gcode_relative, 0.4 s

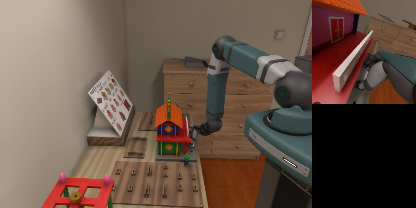R 109 -500 31, 36 -20 -91, -44 -90 1, 44, tips 15 15 124, 21 73 125, 3 75 126. Base. Camera 640 433 745, -31 -86 -42, -94 34 -1

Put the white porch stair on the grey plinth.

G91 G1 X-0.1 Y-0.2 Z-2.3 A0.0 B0.0 C0.0 S30.5
M100 (thumb) -0.6 -24.1 4.8
M100 (index) 0.7 12.9 2.9
M100 (middle) -0.4 7.7 2.1
